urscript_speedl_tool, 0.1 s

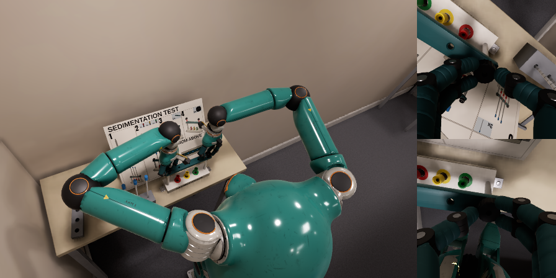R 125 882 596, 0 100 0, 74 0 67, 17, tips 0 -17 144, 12 17 146, -12 17 146. L -33 879 504, 0 100 -1, -45 -1 -89, 17, tips 0 17 144, 12 -16 147, -12 -17 146. Base. Camera 1888, 11 79 60, 99 -14 0

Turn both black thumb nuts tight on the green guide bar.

speedl(in_tool([-0.001, 0.005, -0.036, 0.00, 0.00, 0.00]), a=5) # right
rq_move(212) # right
set_thumb([0.000, -0.021, 0.003]) # right
set_index([0.000, 0.020, 0.003]) # right
set_middle([0.000, 0.019, 0.003]) # right
speedl(in_tool([0.002, -0.001, -0.044, 0.00, 0.00, 0.00]), a=5) # left
rq_move(223) # left
set_thumb([0.000, 0.000, 0.000]) # left
set_index([0.000, 0.000, 0.000]) # left
set_middle([0.000, 0.000, 0.000]) # left
set_base([0.000, 0.000, 0.00])
